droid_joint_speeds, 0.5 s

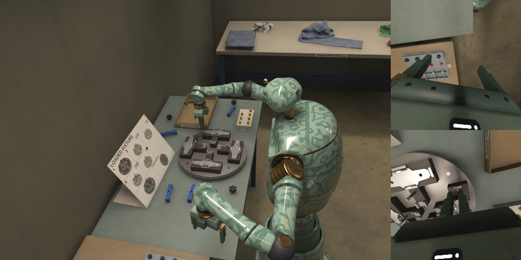R joints 84 47 -71 80 -142 121 -11, 560 -335 954, -2 -1 -100, 0 -100 1, 13. L joints 132 94 -107 121 -133 133 -131, 341 451 1045, 0 0 -100, -94 34 0, 110. Torso joints 302. Base. Camera 105 1190 2126, 25 -76 -61, -97 -24 -9

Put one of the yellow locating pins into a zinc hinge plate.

[0.14, -0.53, -0.17, -0.53, 0.06, -0.14, 0.10, 1.00, 0.00, 0.00, 0.00, 0.00, 0.00, 0.01, 0.00, 0.00, -0.001, 0.000, 0.000, 0.000]
